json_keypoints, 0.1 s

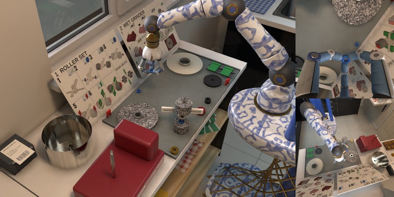R 599 142 1017, 0 1 -100, 100 -5 0, 19, tips 0 -15 132, 16 9 132, -16 9 132. Base. Camera -33 1182 1961, 39 -63 -67, -84 -54 1
{"arm": {"points": [598.7, 141.7, 1137.1, 579.4, 143.4, 1017.1, 618.0, 141.5, 1017.0], "thumb": [0.0, -15.4, 132.0], "index": [16.0, 8.6, 131.8], "middle": [-16.3, 8.7, 132.1]}, "base": [0.0, 0.0, 0.000]}

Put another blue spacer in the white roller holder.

{"arm": {"points": [560.7, 162.6, 1171.8, 547.8, 163.1, 1051.9, 571.7, 162.3, 1051.7], "thumb": [0.0, -13.4, 131.0], "index": [11.3, 6.4, 129.2], "middle": [-11.7, 6.7, 130.0]}, "base": [-0.2, 0.1, 0.000]}
